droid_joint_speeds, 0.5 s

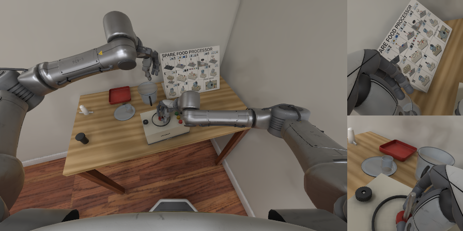R joints 54 36 -77 110 34 -46 74, 564 71 114, -18 35 -92, 87 50 2, 10, tips 17 32 122, 19 69 124, 7 48 73, -11 45 66. L joints 66 50 -53 120 55 -82 56, 642 96 332, 0 0 -100, -92 39 0, 26, tips 15 -29 134, 26 -72 136, 7 -72 135, -10 -44 71. Torso joints 835. Base. Head 0 52. Camera 132 1 686, 62 0 -79, 0 -100 0

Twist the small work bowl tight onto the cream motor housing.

[0.00, 0.00, 0.00, 0.00, 0.00, 0.00, 0.00, 0.85, -0.002, -0.007, 0.000, -0.002, 0.007, 0.000, 0.000, -0.001, 0.013, 0.000, -0.002, 0.010, 0.00, 0.00, 0.00, 0.00, 0.00, 0.00, 0.00, 0.75, 0.000, 0.000, 0.000, 0.000, 0.000, 0.000, 0.000, 0.000, 0.000, 0.000, 0.000, 0.000, 0.000, 0.000, 0.000, 0.000, 0.00, 0.00]
